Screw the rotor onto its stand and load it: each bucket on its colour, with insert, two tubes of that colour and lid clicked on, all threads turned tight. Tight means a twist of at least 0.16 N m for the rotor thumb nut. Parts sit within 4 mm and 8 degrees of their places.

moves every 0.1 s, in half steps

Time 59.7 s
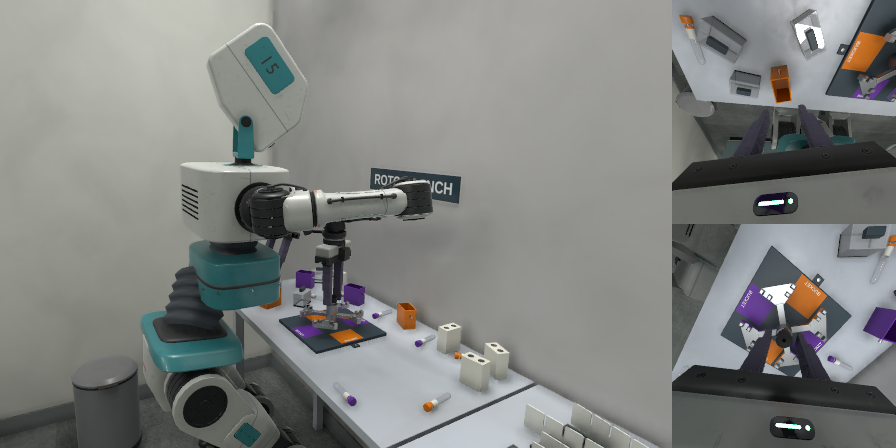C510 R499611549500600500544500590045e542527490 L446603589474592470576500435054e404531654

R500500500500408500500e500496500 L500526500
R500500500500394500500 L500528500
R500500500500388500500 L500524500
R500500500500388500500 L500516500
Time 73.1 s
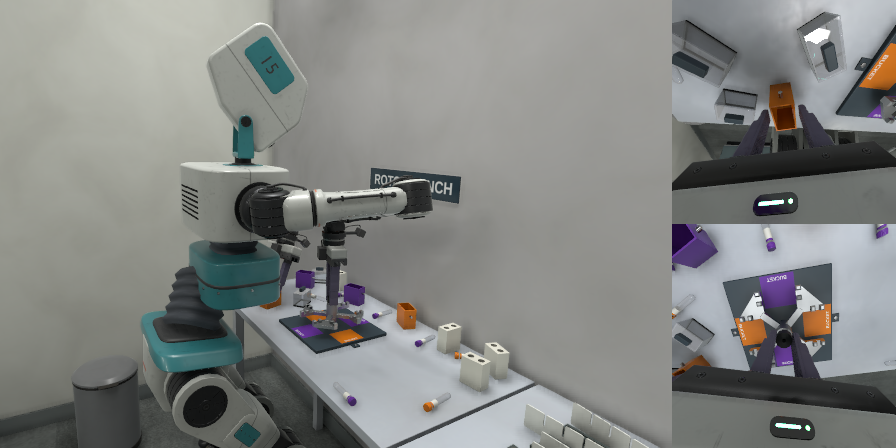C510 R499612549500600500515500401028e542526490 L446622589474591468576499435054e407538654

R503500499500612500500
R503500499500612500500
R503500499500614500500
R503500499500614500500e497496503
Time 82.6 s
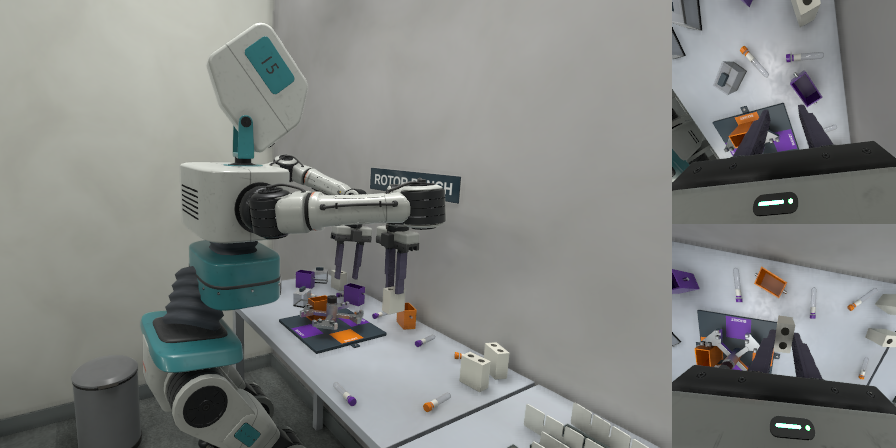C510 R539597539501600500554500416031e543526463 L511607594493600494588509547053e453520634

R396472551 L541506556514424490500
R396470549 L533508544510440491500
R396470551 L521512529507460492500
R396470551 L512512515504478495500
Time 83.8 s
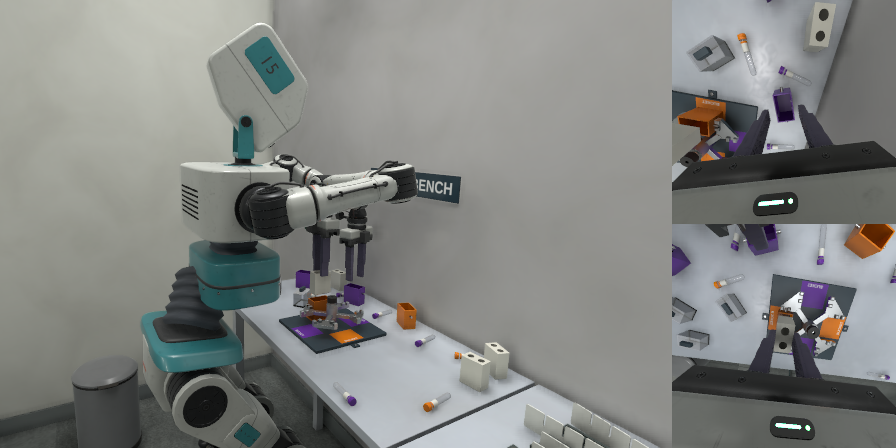C510 R489596564500600500554500416031e536519505 L518610603500600500562500579053e453520634

R500518500
R500506500
hold
hold
R500502500 L500504500
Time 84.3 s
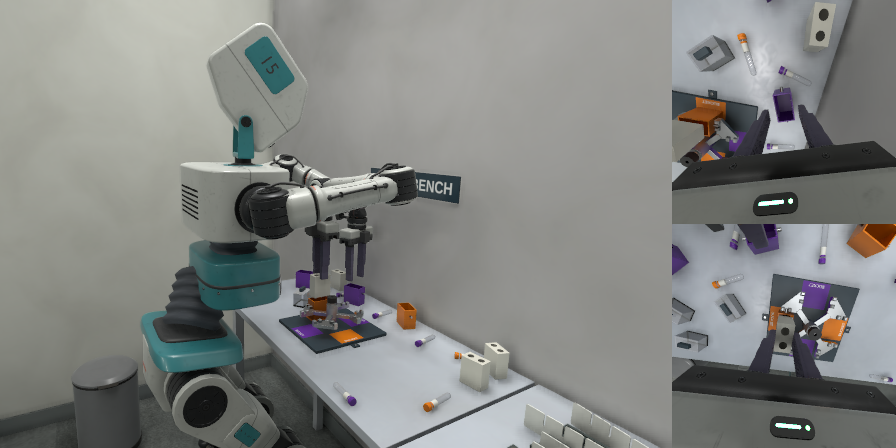C510 R489597564500600500554500416031e536520506 L518610603500600500562500579053e453520634

R500504500 L500510500500498500500
R500510500 L500522500
R500516500500502500500 L502532501
R500522500 L502542501502500501500
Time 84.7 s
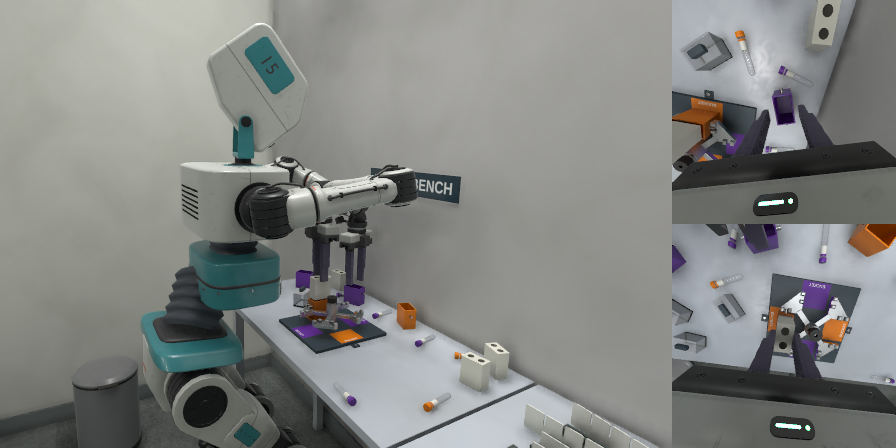C510 R489599564500600500553500415031e536522506 L518615603500600500561500579053e454522634

R500530500 L500544500
R500540500 L500538500
R500544500 L498528499
R500542500 L500516500
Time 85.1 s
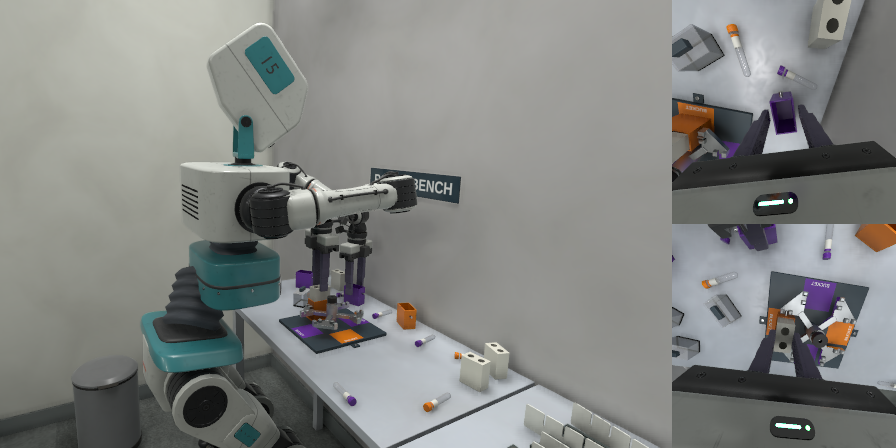C510 R489608564500600500553500415031e536526507 L518623603500600500561500579053e455526633

R500536500
R500526500 L500502500
R500516500
R500508500
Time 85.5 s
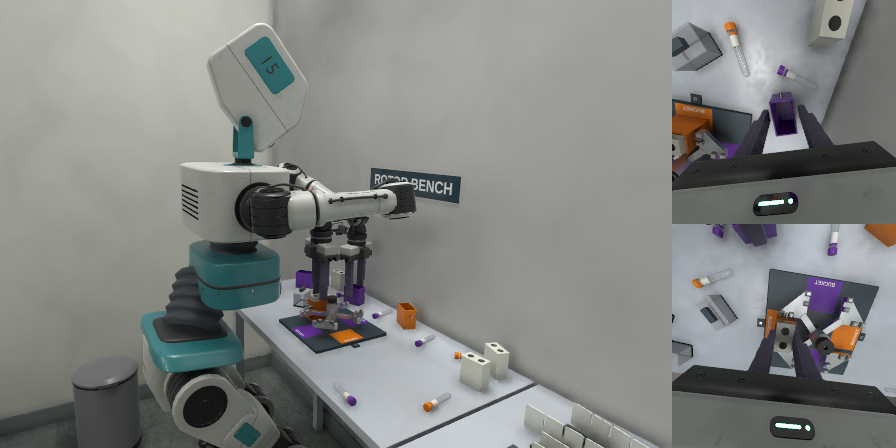C510 R489614564500600500553500415031e536529508 L518624603500600500561500579053e456527633

hold
R501506498
hold
hold
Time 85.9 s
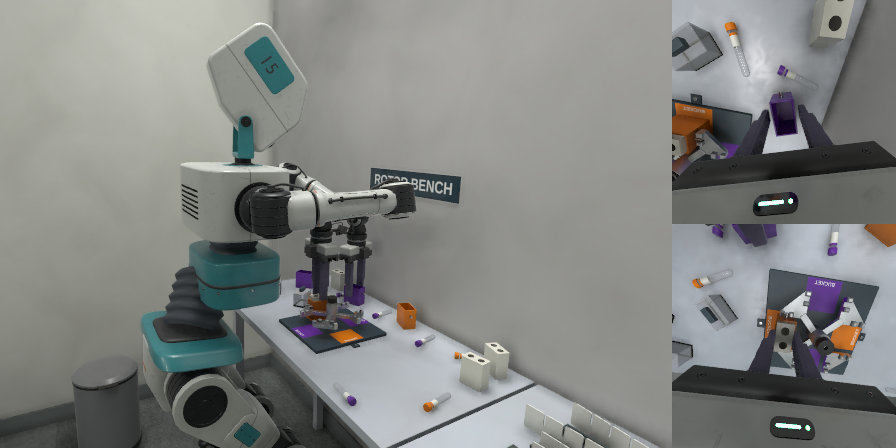C510 R489614564500600500553500415031e536529508 L518624603500600501561500579053e456527633

R501506498500500500517 L500500500500500500480
hold
hold
hold
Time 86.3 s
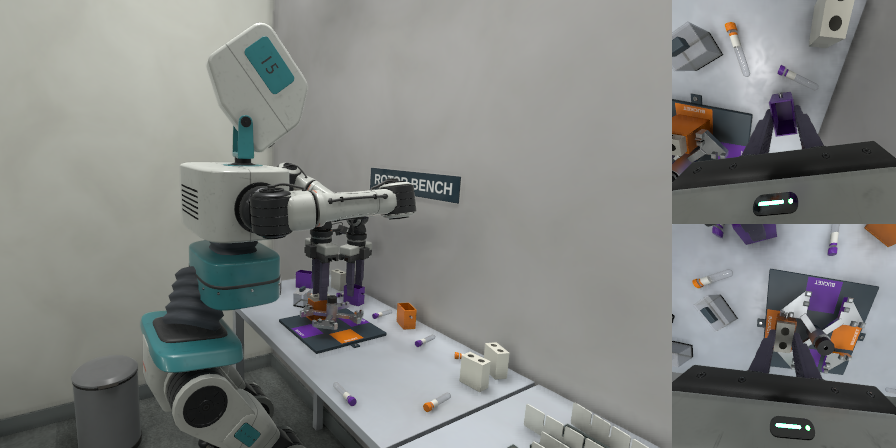C510 R489614564500600500553500415037e536530508 L518624603500600500561500579038e456527633

L502500501500500500493
R500502500
R500498500
R500494500
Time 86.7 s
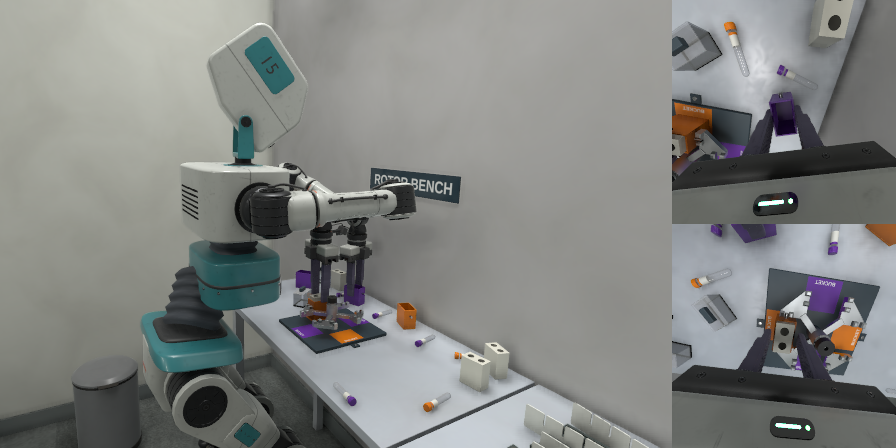C510 R489614564500600500553500415048e536530508 L518624603500600500561500579037e456527633

R503482499
R503466497
R512452490500506500500 L500498500
R528448476500514500500 L500496500
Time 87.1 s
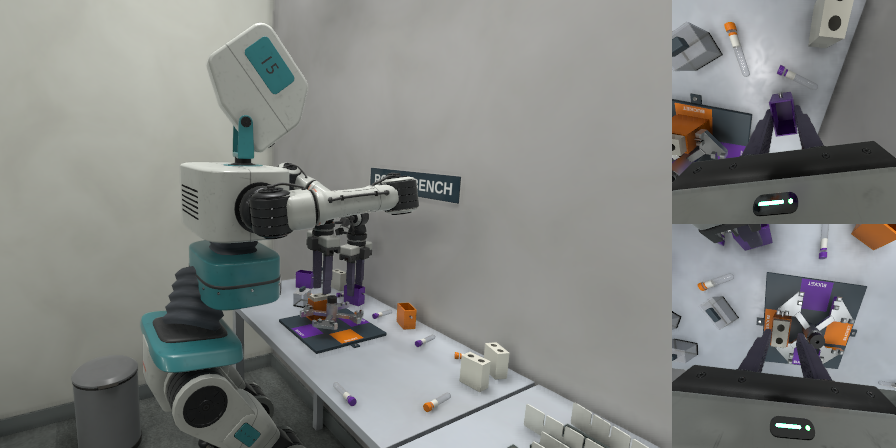C510 R491606562500600500550500413048e537526505 L518624603500600500561500579037e456527633

R546460455500522500500 L500486500
R566478437500530500500e525480409 L500472500
R581492426500536500500e523490391 L500456496
R585502421497538501500e517500385 L499442487500502500500
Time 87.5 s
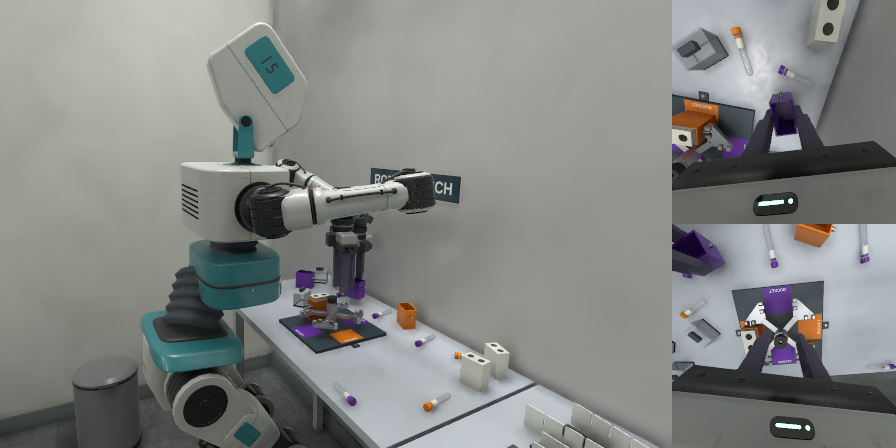C510 R507602547500600501528501404048e542522485 L518616603500600501561500579037e455524634

R587506419498540499500 L497440469500506500500
R588506418498540499500 L496448447500512500500
R588504418498540499500 L494464425500518500500e518472475
R588504418498540499500 L492480407499522502500e531480462
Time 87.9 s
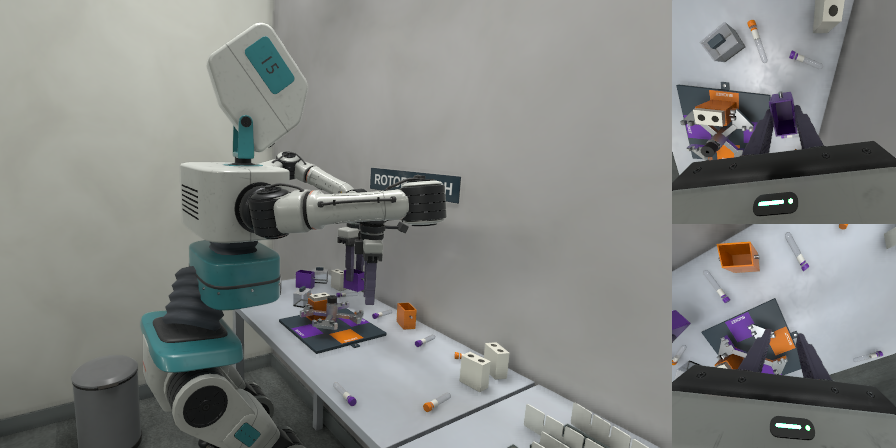C510 R527603529500600500497500400048e542524459 L517607589500600501569499572037e456517631

R587506419500540500500 L491488397499524502500
R587506419501540498500 L491490392500524500500
R588506418499540497500 L492494401500522500500
R588504418498540499500e468506437 L492498412498520499500
